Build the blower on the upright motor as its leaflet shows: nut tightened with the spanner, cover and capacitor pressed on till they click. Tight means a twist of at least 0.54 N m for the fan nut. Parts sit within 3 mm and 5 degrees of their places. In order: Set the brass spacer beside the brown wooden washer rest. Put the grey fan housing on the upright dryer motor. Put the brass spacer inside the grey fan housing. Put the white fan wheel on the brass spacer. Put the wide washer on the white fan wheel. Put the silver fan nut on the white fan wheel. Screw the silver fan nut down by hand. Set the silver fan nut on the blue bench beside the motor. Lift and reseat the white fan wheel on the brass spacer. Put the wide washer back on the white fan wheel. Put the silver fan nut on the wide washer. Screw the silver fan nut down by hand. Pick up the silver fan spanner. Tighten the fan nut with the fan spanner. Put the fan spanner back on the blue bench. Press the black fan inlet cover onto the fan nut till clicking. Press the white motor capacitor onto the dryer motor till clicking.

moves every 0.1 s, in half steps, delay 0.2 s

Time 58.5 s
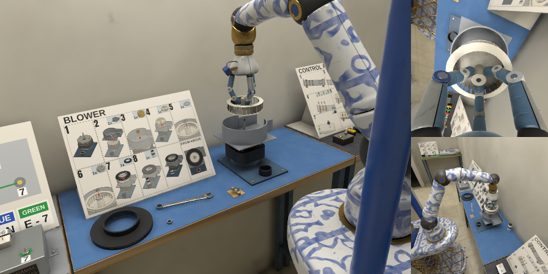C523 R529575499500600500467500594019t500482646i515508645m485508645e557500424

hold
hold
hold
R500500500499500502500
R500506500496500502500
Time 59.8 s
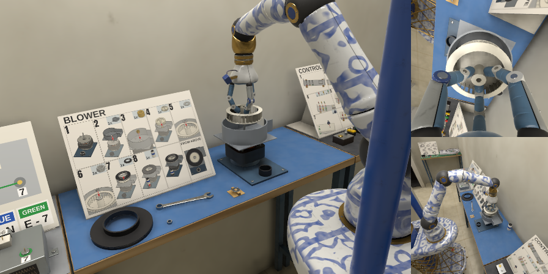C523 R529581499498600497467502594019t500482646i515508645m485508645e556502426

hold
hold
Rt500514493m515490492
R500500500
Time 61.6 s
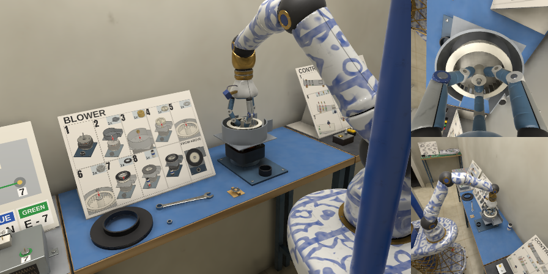C523 R529592500498600496467503594019t500482645i515509645m484508646e553504428

Rt500499500i501500500m499500500
Rt500499500i501501500m499500500
Rt500498500i501501500m498501500
R500500500t500498500i501501500m498501500
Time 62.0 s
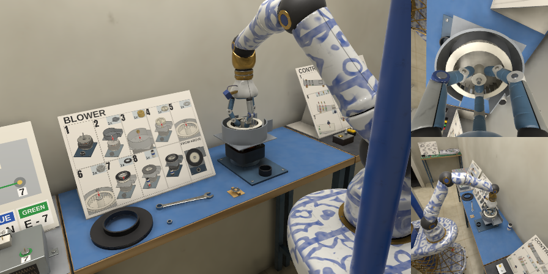C523 R529592500498600496467503594024t500479646i517510646m483509646e553504428

Rt500496500i503502500m496502500
hold
Rt500498500i503502500m497502500
Rt500499500i503502500m498502500
R500498500t500499500
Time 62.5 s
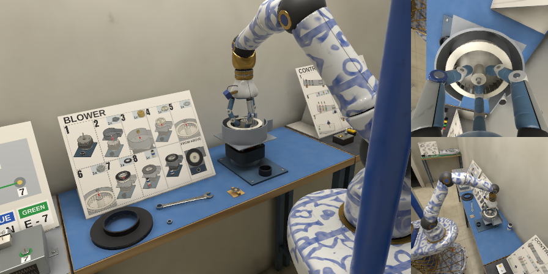C523 R529592500498600496467503594031t500476646i520512646m479511646e553504428

R500488500i502501501m499501501
R500478500t500499501
R500468500
R500464500
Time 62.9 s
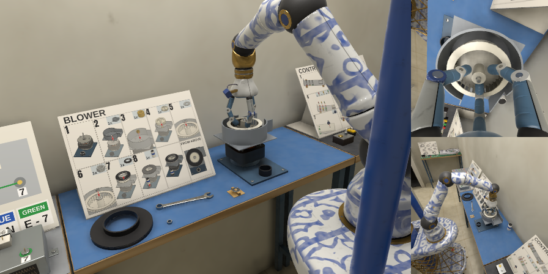C523 R529590500498600496467503594035t500475646i522513647m478513647e553504428

R500466500
R500472500
R500484500
hold
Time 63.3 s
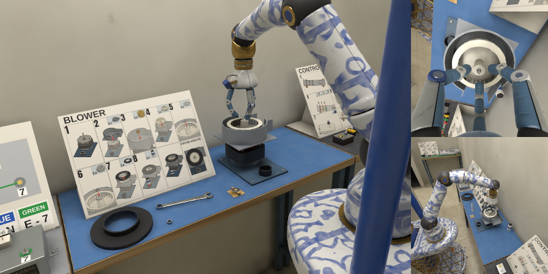C523 R529582500498600496467503594035t500474647i523513647m478513647e555503426

hold
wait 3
R500502500
hold
hold
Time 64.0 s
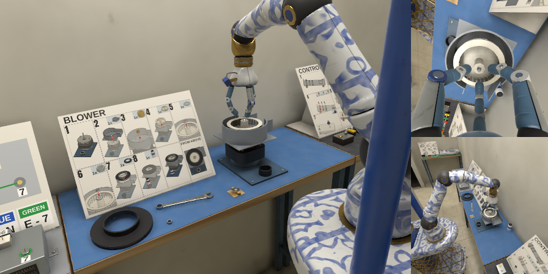C523 R529582500498600496467503594035t500474647i523513647m478513647e555503427

hold
Rt500497501i502501501m497502501
Rt500483504i514508504m486508504
Rt500468504i531518504m469518504
Rt500454500i542524500m458524500
Rt500460496i536521496m464521496
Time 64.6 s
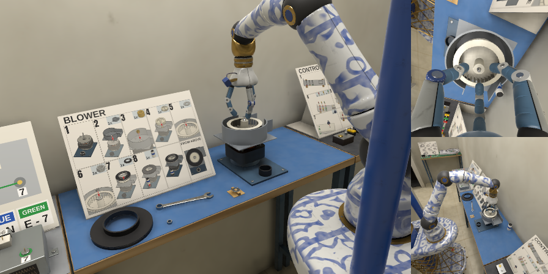C523 R529582500498600496467503594080t500452651i542524652m458524652e555503427

Rt500474495
hold
Rt500496498
Rt500498499
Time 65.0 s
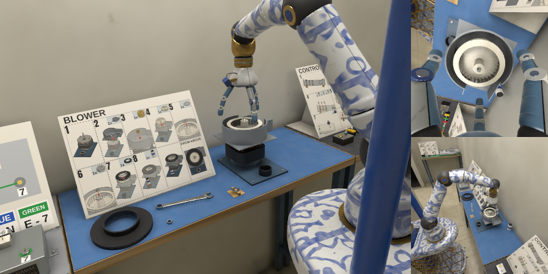C523 R529582500498600496467503594142t500419647i570540647m430540647e555503427

Rt500499500
R503496492t500513501i496497500m504498500
R507488481i491495500m509495500
R512486465t500512500i491495500m509495500
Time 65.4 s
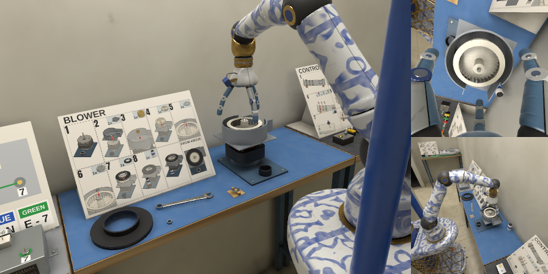C523 R529582499498600496467503594142t500420647i570540647m430540647e555502426

R519490448501498498500t500507499i491495499m508495499
R522496431t500505499i492495499m508495499
R526500417500496500500t500504499i491495499m509495499
R529504405500494500500t500505500i490494500m510494500
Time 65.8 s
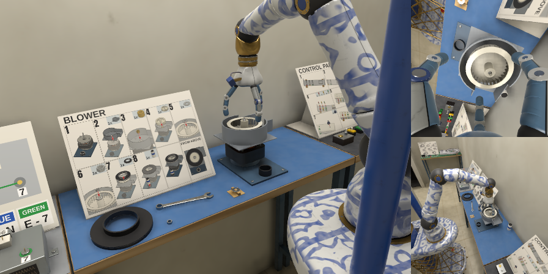C523 R534580486499600497466502594114t500435647i556532647m443533647e562496417

R530510392498494499500t500506500i489494500m511494500
R527518382498494499500t500508500i489494500m511494500
R523526377499494497500t500508500i490494500m510494500
R513534381499492497500t500508500i490494496m510494496
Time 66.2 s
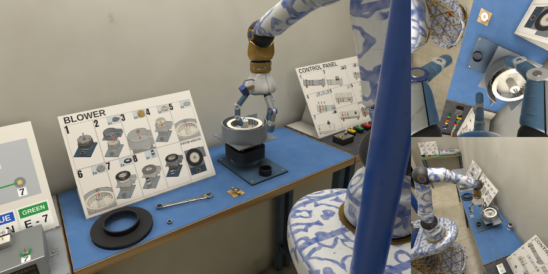C523 R540583462498600498462501592090t500442646i544526646m456526646e580488403

R502544388498492499500t500508500i490494492m510494492
R484554409498494499500t500508500i490494489m510494489
R463560442500494500500t500509498i489494489m511494489
R446564480500494500500t500511493i490494493m510494493
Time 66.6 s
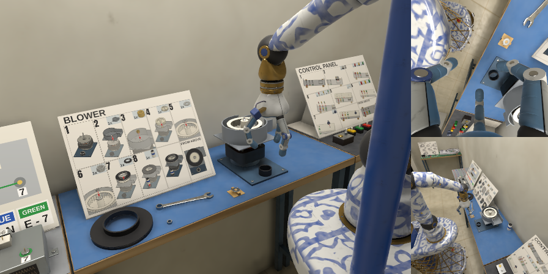C523 R539594441499600499457501590064t500452646i531518637m469518637e593487397

R432566514500494500500t500512490i490495497m510494497
R426564539t500513488i495497499m505497499
R431558549502496501500t500511492i495497500m505497500e385530529
R446548549t500508496
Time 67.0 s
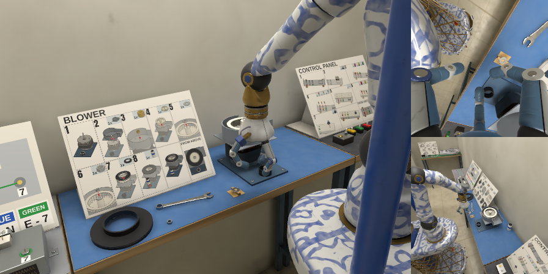C523 R525608444501600499454501589038t500468635i521512633m479512633e572490402

R458542544503496502500t500506499
R471538531t500505500
R484534518t500505500
R495526508t500498500i498499499m502499499
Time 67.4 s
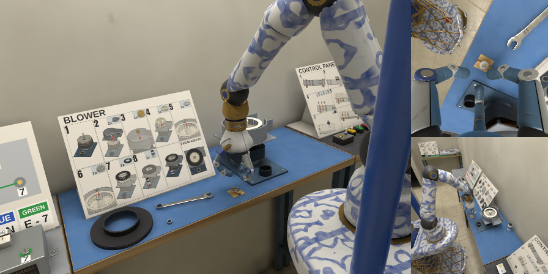C523 R517616451500600500452500587030t500475633i519511633m481511633e555496408

Rt500500498i495497497m506497497
Rt500502500i501500500m501500500
Ri501501501m499501501
hold
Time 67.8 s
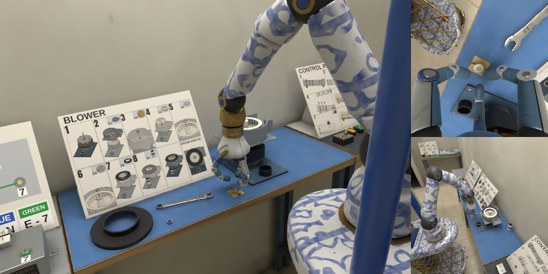C523 R516619452500600501452499587024t500477632i517509631m484509631e553498409

R500506500
R502518501i501500500
R502528501
R503534499499498502500
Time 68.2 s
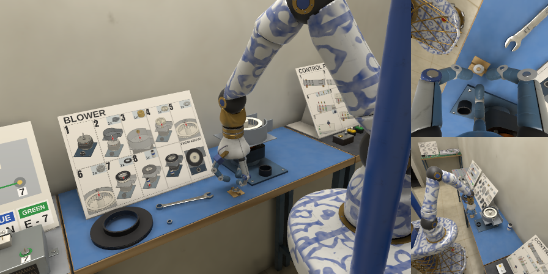C523 R516622453500600501451499587026t500479633i518511633m482511633e552498410

R503530499
R502524501
R500514500
R500506500
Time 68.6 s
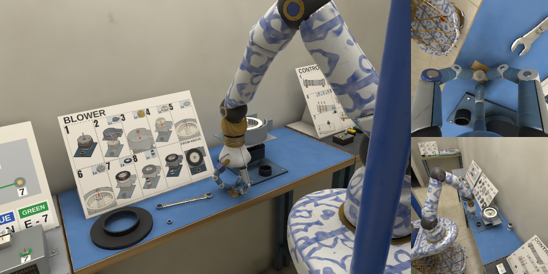C523 R516628453499600500451500587026t500479632i519510633m482511633e549501413

R500502500
Rt500499501
hold
Rt500504501i496498500m504497500
hold
Ri496498500m504497500
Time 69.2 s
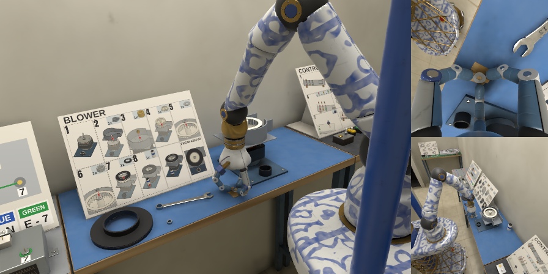C523 R517628452499600500451500587023t500481632i517510633m483510633e548501413

Rt500503501i495498500m505497500
Rt500500501i496498500m505498500
Rt500500499i498499498m503499498
Rt500502498i495497496m505498496
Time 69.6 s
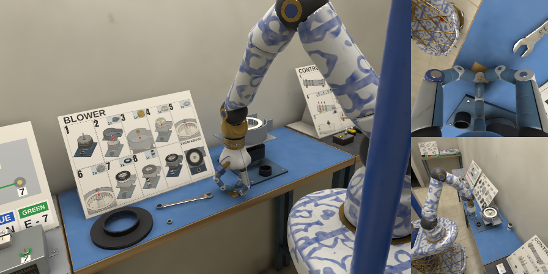C523 R517628452499600500451499587017t500483633i515508634m486508634e548501413

Ri495498496
Ri496498497m504498497
Rt500502499
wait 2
R500486500
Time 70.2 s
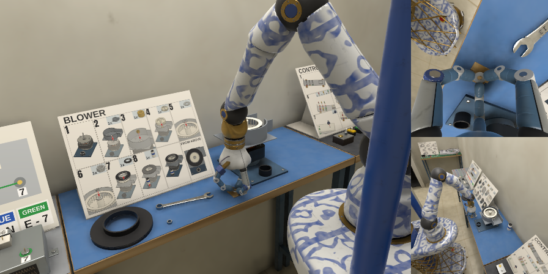C523 R517628452499600500451500587017t500483632i515508632m487507632e548501413

R500468500
R503450499500496500500m503498498
R507438500498494499500
R512426503498490499500i497498498
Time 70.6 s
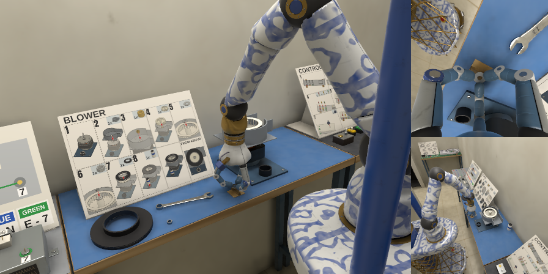C523 R517620452499600500449499586016t500483632i514508632m487507632e552498411

R520416506500486500500
R528410515500482500500
R533406526498480499500
R534412543499478497500
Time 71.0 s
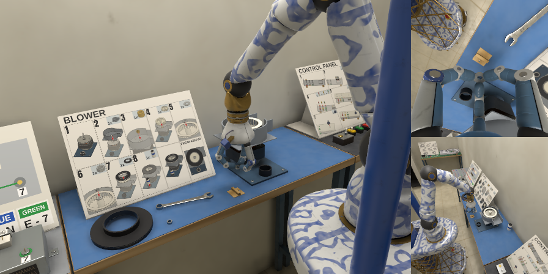C523 R522602455498600500440499580016t500483632i514508632m487507632e566492406

R535420557501476498500
R531432574501476498500
R525444589501478498500
R515460597500478500500
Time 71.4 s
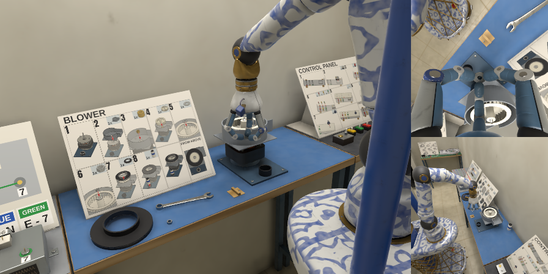C523 R528587466499600500428499570016t500483632i514508632m487507632e573490406

R508472600500478500500e451526547
R502484598501482498500e447532554
R497498591501486498500
R498512574503488499500
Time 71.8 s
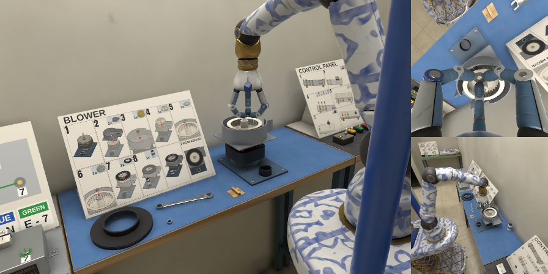C523 R530580489500600499418500557016t500483632i514508632m487507632e564495416

R495524556502492501500
R495530530502496501500
R499530513
R502518501
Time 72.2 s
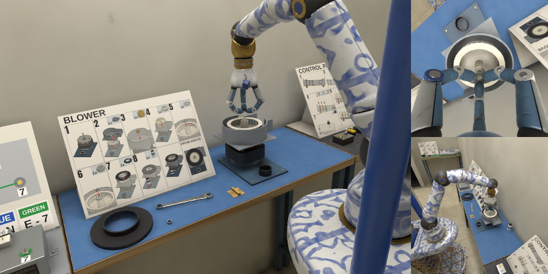C523 R529584499500600499415500553016t500483632i514508632m487507632e558501426

Rt500503498m502498499
hold
hold
R500500500
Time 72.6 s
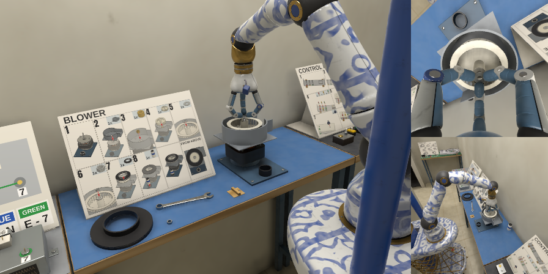C523 R529586499499600500415500553016t500483632i514508632m487507632e558501426

R502502501
R502502501501500503500
R500504500i498497499
R500506500
R500506500
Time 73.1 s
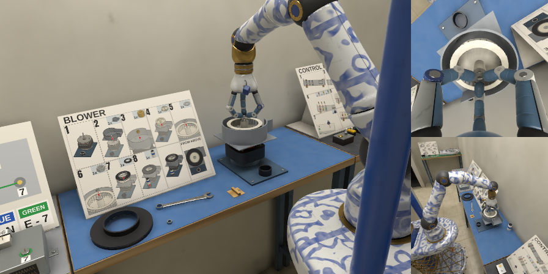C523 R529587499498600500415498553016t500483632i514508632m487507632e558501426

R500506500
R500506500
R500506500
R500506500
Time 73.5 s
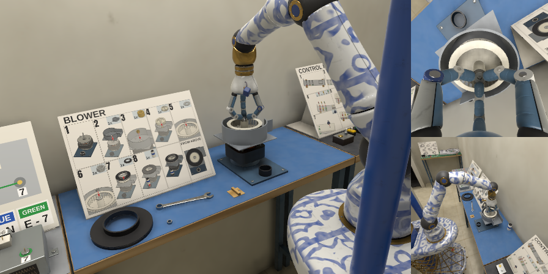C523 R529589499498600500415498553016t500483632i514508632m487507632e558501427

R500504500
R500504500
hold
R500502500
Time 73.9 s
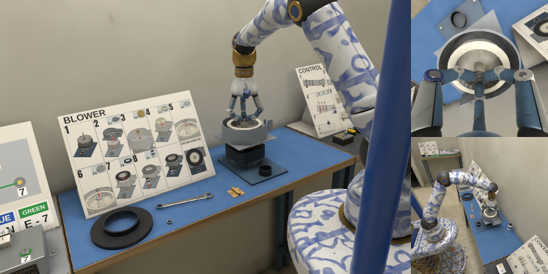C523 R529590500498600500415498553016t500483632i514507632m487507632e558502427

R500504500
hold
R500500500
hold
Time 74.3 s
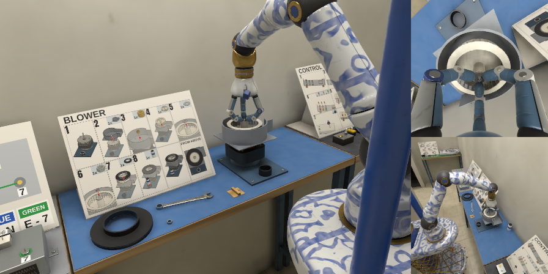C523 R529590500498600500415498553016t500483632i514507632m487507632e558502427

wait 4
Rm501498500
R501498498t500501499i499499500m500499500
R501486498t500499500i501500500m499500500
R498472496500498500500i501501500m499501500
R487472483502496501500t500498500i502501500m498501500
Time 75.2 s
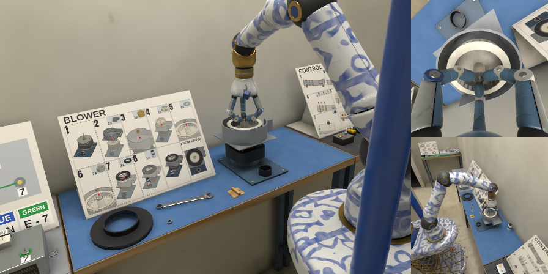C523 R529589499498600500415498553016t500483632i514507632m486507632e558501427

R475480465505494503500t500497500i503502500m498502500
R462492448514490509500i503502500m497502500
R453502435522486514500m497502500
R446512421531482522500t500499501
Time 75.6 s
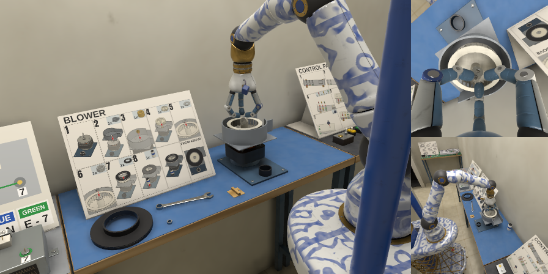C523 R525585494496600504413495549021t500480632i516509632m485508632e561497420

R441520413537478528500i501501500
R439526410534474528500m499501500
R435530407528470527500
R433532408517468518500
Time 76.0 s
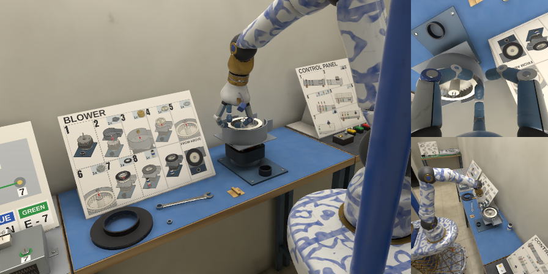C523 R511589475474593527410467528026t500479633i518510632m482510632e573490405

R433534408509468508500
R430538411503468499500
R430540411499466494500
R429542413491466485500
